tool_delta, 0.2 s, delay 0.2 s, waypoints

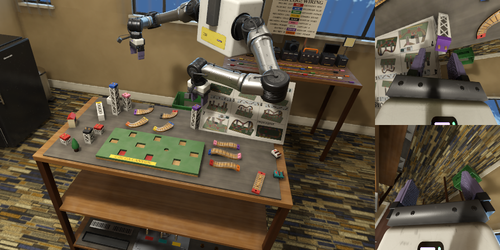R -273 574 1512, 0 100 0, -56 0 83, 94. L 94 607 1056, 13 98 16, -76 -1 66, 49. Base. Camera 782, 4 58 81, 100 -6 0

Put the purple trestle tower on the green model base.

R500500500 L500500502500500500500 B500500500
